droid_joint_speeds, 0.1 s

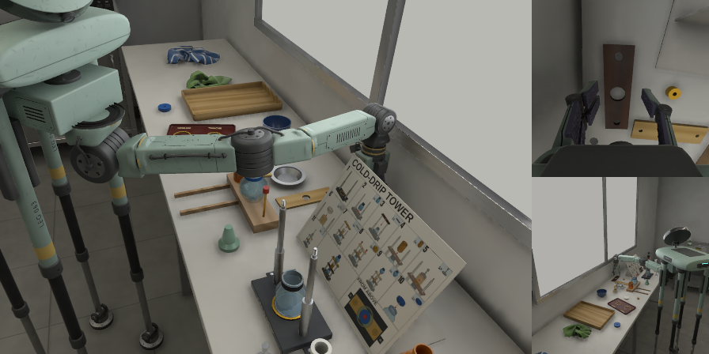R joints -13 96 -95 43 -86 92 -86, 810 380 54, 5 -4 -100, -62 -79 0, 69. Torso joints 610. Base. Camera 903 -628 785, -31 76 -57, 92 40 4

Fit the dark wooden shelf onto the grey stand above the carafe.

[-0.05, -0.04, 0.05, -0.20, 0.07, 0.00, -0.03, 0.42, 0.000, 0.000, 0.000, 0.00]
